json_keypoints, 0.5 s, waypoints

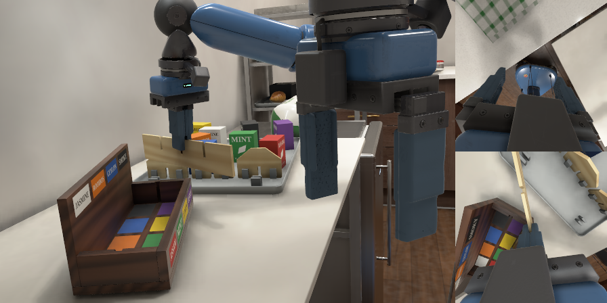R 533 -365 121, 3 -10 -99, -97 -25 0, 4. L 562 156 165, 0 0 -100, 0 -100 0, 94. Base. Camera 787 418 287, -39 -89 -23, -91 42 -8
{"right": {"points": [529.1, -353.2, 240.6, 544.5, -362.3, 121.4, 520.8, -368.4, 121.3]}, "left": {"points": [562.3, 155.7, 284.7, 562.2, 98.7, 164.6, 562.2, 212.7, 164.7]}, "base": [0.0, 0.0, 0.000]}

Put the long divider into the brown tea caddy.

{"right": {"points": [630.5, -254.8, 247.1, 635.1, -269.7, 127.7, 616.4, -262.8, 127.8]}, "left": {"points": [562.0, 155.9, 284.8, 562.0, 98.9, 164.8, 562.0, 212.9, 164.8]}, "base": [-0.1, 0.0, 0.000]}
